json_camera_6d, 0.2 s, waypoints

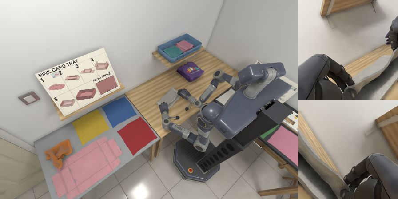R 299 -59 1503, -28 -15 95, -65 -70 -30, 0, tips 16 42 123, 22 56 126, 4 53 124, -12 48 122, -28 50 109. L 157 61 1417, 12 -12 98, 19 98 10, 0, tips 17 -41 123, 21 -57 125, 4 -55 124, -13 -53 122, -27 -54 109. Base. Camera 1225, 2 -58 -81
{"right": {"position": [0.299, -0.059, 1.503], "rotation": [-0.712, 0.695, -0.095, -0.645, -0.702, -0.301], "gripper": 0.000, "thumb": [0.016, 0.042, 0.123], "index": [0.022, 0.056, 0.126], "middle": [0.004, 0.053, 0.124], "ring": [-0.012, 0.048, 0.122], "little": [-0.028, 0.050, 0.109]}, "left": {"position": [0.157, 0.061, 1.417], "rotation": [0.975, -0.172, -0.144, 0.187, 0.977, 0.099], "gripper": 0.000, "thumb": [0.017, -0.041, 0.123], "index": [0.021, -0.057, 0.125], "middle": [0.004, -0.055, 0.124], "ring": [-0.013, -0.053, 0.122], "little": [-0.027, -0.054, 0.109]}, "base": [0.000, 0.000, 0.000]}

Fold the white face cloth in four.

{"right": {"position": [0.305, -0.051, 1.507], "rotation": [-0.713, 0.693, -0.109, -0.630, -0.701, -0.334], "gripper": 0.000, "thumb": [0.017, 0.055, 0.118], "index": [0.020, 0.043, 0.122], "middle": [0.005, 0.050, 0.123], "ring": [-0.012, 0.048, 0.122], "little": [-0.028, 0.050, 0.109]}, "left": {"position": [0.163, 0.069, 1.421], "rotation": [0.982, -0.145, -0.124, 0.160, 0.979, 0.123], "gripper": 0.000, "thumb": [0.017, -0.051, 0.118], "index": [0.020, -0.049, 0.122], "middle": [0.005, -0.054, 0.123], "ring": [-0.013, -0.052, 0.122], "little": [-0.027, -0.054, 0.109]}, "base": [0.000, 0.000, 0.000]}
